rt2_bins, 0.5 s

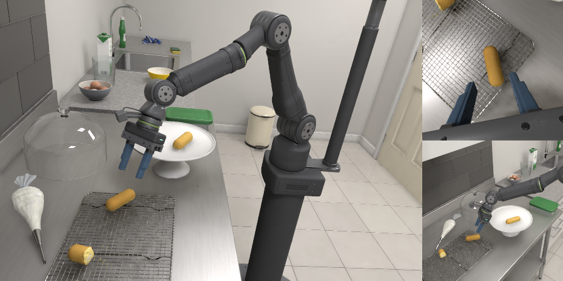R 594 385 110, 28 38 -88, 80 -60 0, 53. Camera 485 1191 613, -11 -89 -44, -99 6 11

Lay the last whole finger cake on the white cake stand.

0 133 134 122 130 127 126 132
